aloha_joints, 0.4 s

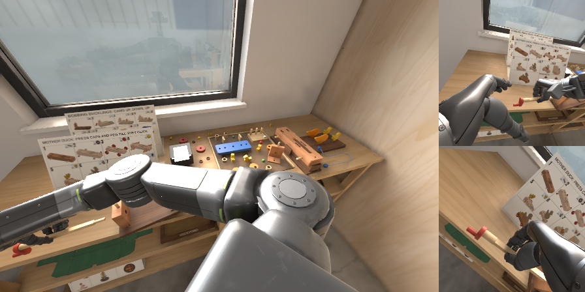R joints 79 -11 -89 51 43 -88 94, 577 81 106, -4 1 -100, 87 -49 -4, 7, tips 15 35 124, 21 57 126, 3 57 125, -13 55 121, -28 52 109. L joints 74 34 -50 35 114 -84 -19, 603 259 225, -36 -65 -67, -87 49 0, 96, tips 15 12 123, 21 -106 124, 4 -106 125, -13 -107 122, -28 -104 102. Torso joints 324. Base. Head -56 39. Camera 51 -67 626, 42 -64 -64, -83 -56 2
[1.287, 0.600, -0.867, 0.614, 1.986, -1.461, -0.334, 1.00, 0.015, 0.012, 0.123, 0.021, -0.106, 0.124, 0.004, -0.106, 0.125, -0.013, -0.107, 0.122, -0.028, -0.104, 0.102, 1.376, -0.187, -1.553, 0.896, 0.759, -1.527, 1.644, 0.07, 0.015, 0.035, 0.124, 0.021, 0.057, 0.126, 0.003, 0.057, 0.125, -0.013, 0.055, 0.121, -0.028, 0.052, 0.109, 0.324, 0.000, 0.000, 0.000, -0.981, 0.688]

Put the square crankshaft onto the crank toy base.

[1.287, 0.600, -0.866, 0.612, 1.986, -1.462, -0.336, 1.00, 0.015, 0.012, 0.123, 0.021, -0.106, 0.124, 0.004, -0.106, 0.125, -0.013, -0.107, 0.122, -0.028, -0.104, 0.102, 1.313, -0.182, -1.580, 0.862, 0.700, -1.460, 1.659, 0.00, 0.015, 0.053, 0.119, 0.020, 0.045, 0.122, 0.004, 0.055, 0.124, -0.012, 0.053, 0.120, -0.028, 0.052, 0.109, 0.324, 0.000, 0.000, 0.000, -0.978, 0.687]
